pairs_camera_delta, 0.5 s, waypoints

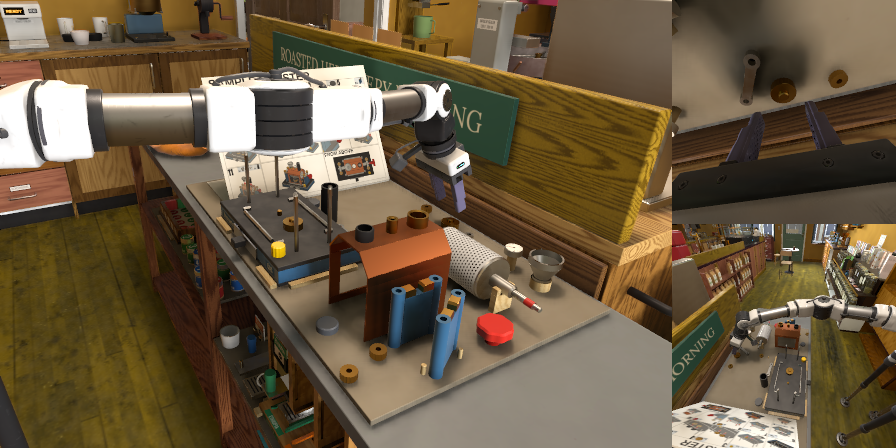R 230 -50 1016, 30 75 59, -48 -42 77, 50. Base. Camera 494, 2 -89 -46

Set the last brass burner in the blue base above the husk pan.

position x=+6 y=+42 z=+29 rotation rx=+0.2 ry=-0.6 rz=-1.5 | base forward=+0 left=+0 turn_left=+0.0
